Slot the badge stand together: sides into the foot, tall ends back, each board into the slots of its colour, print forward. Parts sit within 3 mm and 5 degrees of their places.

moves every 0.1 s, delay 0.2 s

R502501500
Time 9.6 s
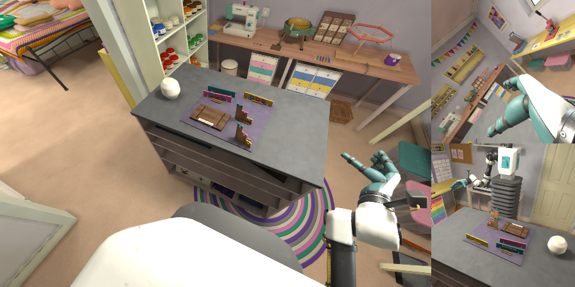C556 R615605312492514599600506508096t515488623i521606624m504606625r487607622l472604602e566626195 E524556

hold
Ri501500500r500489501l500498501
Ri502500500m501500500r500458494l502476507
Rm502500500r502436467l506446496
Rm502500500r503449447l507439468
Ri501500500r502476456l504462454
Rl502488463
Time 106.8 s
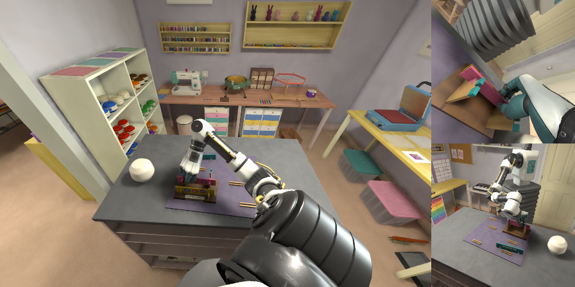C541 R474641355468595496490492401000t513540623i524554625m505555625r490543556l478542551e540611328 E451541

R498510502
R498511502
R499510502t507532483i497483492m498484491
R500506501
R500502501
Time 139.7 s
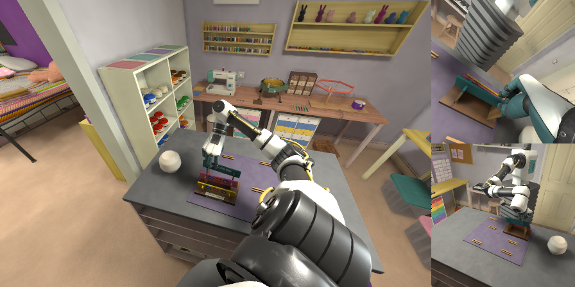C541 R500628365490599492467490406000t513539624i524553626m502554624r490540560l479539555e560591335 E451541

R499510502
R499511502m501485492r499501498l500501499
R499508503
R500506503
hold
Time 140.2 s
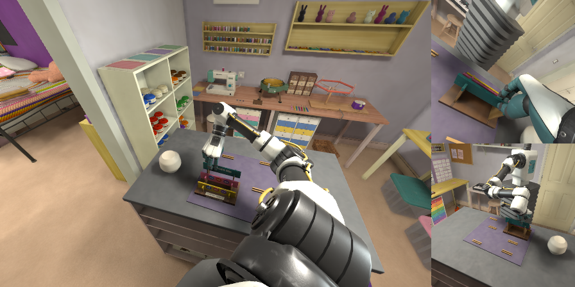C541 R500631364490599492467490406000t514540624i524553626m504554625r490541557l479539552e560593335 E451541

Rm503484490r500502499l500501499
hold
hold
R498504503
R497504503
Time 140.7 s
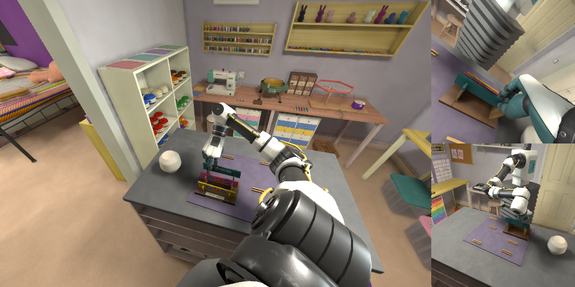C541 R500631365491599492467490406000t514540624i524553626m504554625r490543556l478541551e559593335 E451541

R497505504
R497504504t505534482i495480490m500484491l500501500
hold
R498503503
Rm498485492
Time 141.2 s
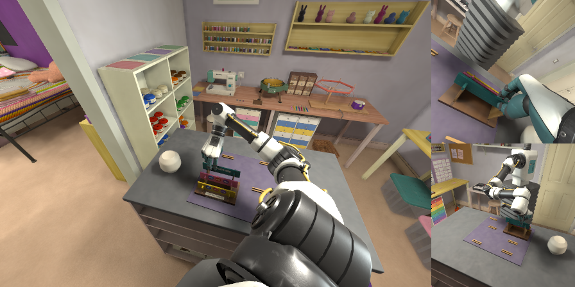C541 R499631365491599492467490406000t515540624i524553626m505554625r490543556l478541551e557594335 E451541

hold
R498503503500500501500
Rm503483489
hold
hold
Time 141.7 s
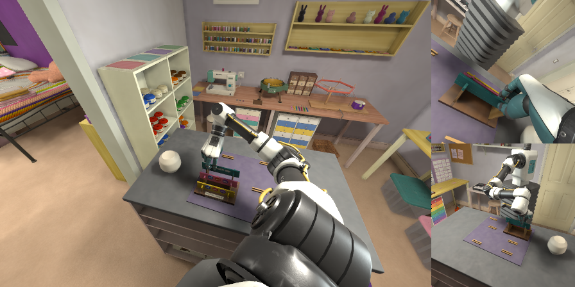C541 R499631365490599492467490406000t513540624i522553626m501554625r490543556l478542551e557594335 E451541

R499506502m501484490
R499508503
R498508503
R497508503
R498505503
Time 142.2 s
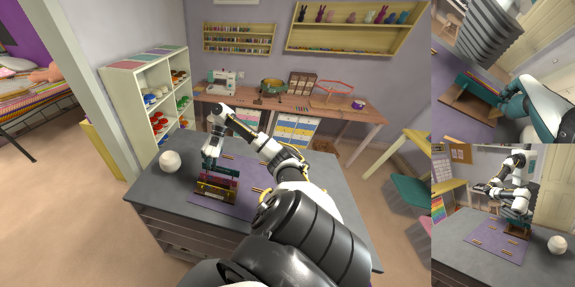C541 R499631365490599493467490406000t514540624i523553626m505554625r490543556l478542551e557595335 E451541

R499501503t506534482i496481491m500485491
R499501503
hold
hold
R499505503
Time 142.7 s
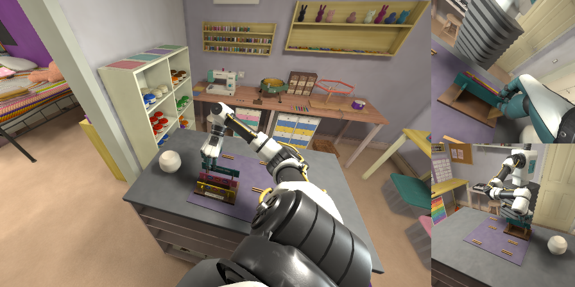C541 R498631365490599492467489406000t515540624i525553626m504554625r490543556l478542551e557595335 E451541

R498508503
R497508503
R496508504
R497505503
R498501503
R499501503
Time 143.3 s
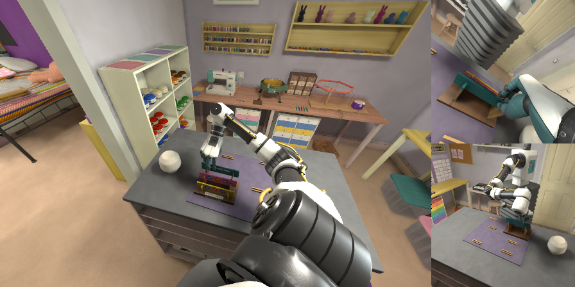C541 R498631366490599493467490406000t515540624i525552626m504554625r490543556l478542551e555596335 E451541

hold
R499501502
hold
hold
Rt504527488i495486494m501488494
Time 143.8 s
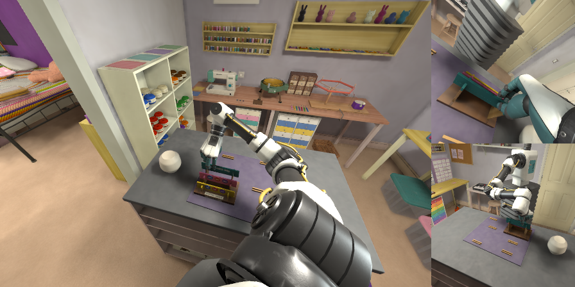C541 R498631365490599492467489406000t515539624i525552626m504554625r490543556l478542551e556595335 E451541

Rt501509497i498495498m501496498
Rt500499500i500501500m499501500
Rt500497500i501503500m498503500
Rt500495500i501506500m499505500
Rt500484499i500520499m500515499r500498504l501498503
Rt500475500i500521500m501520500r500499503l500499503
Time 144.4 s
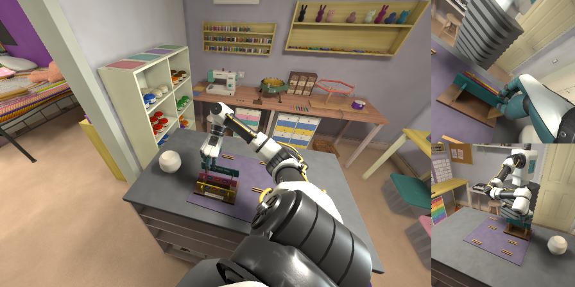C541 R498631365490599492467489406003t515537624i525554626m504556625r490543556l478542551e557595335 E451541

Rt500480500i499518499m501519500r500498507l501498506
Rt500490500i499510499r500500504l500500504
Ri499505500m501505500r500499503
Rr500500502l500500502
Rr500500502
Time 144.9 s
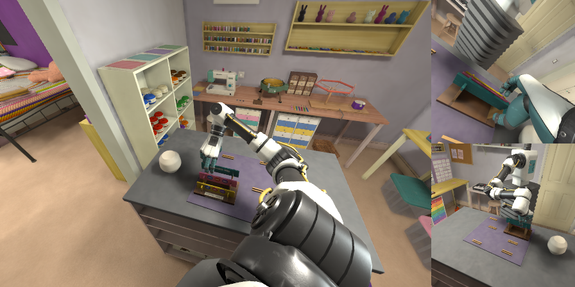C541 R498631365490599492467489406050t515514624i524578625m505579625r490541562l478540556e557595335 E451541

Rr500500502
Rr500500502l501500501
R500499503
R500492503r500499501
R500484503l500499501
R500473503
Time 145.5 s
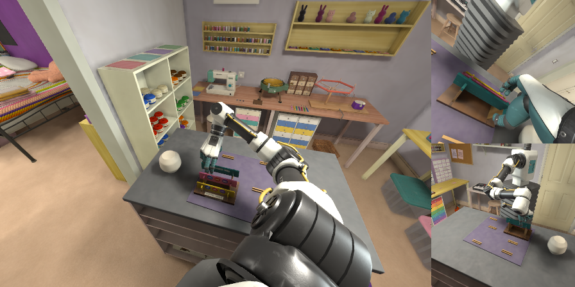C541 R498630365490599492467489406052t515514624i524580626m506580625r490541565l479540559e557595335 E451541

R500465504
R500464504
R500467503
R500473503
R500480502
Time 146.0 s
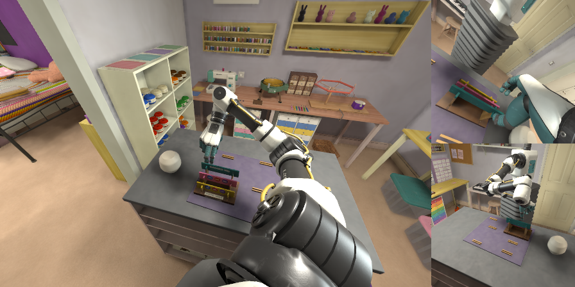C541 R498614366490599493467490406052t515514624i524580626m506580625r490540566l478539560e559587338 E451541

R499490502
R499497503
hold
hold
hold
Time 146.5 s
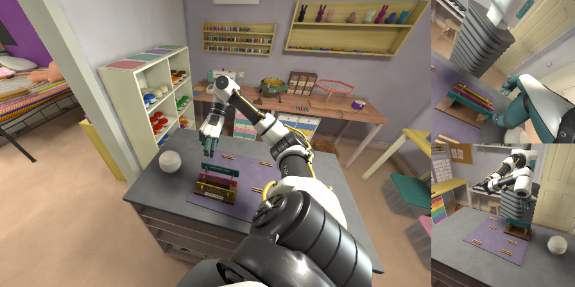C541 R499607365490599493467490406052t515514624i524580626m506580625r490540566l478539560e559583340 E451541

hold
hold
hold
hold
hold
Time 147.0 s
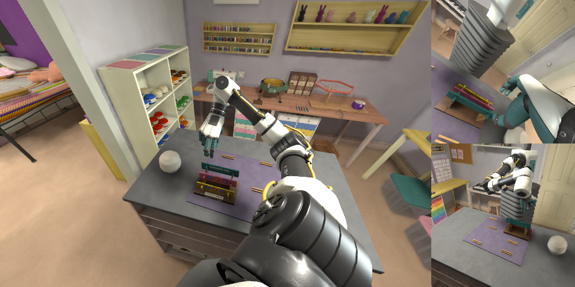C541 R499607365490599492467489406052t515514624i524580626m506580625r490540566l478539560e559583340 E451541

hold
hold
hold
hold
hold
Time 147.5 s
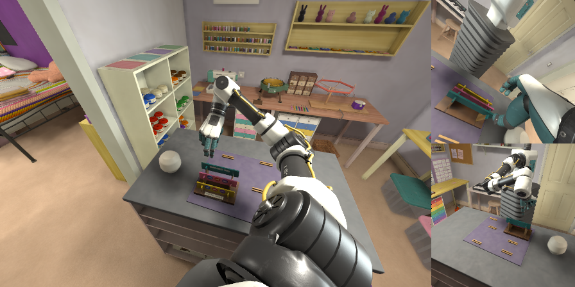C541 R499607365490599492467489406052t515514624i524580626m506580625r490540566l478539560e559583340 E451541

done
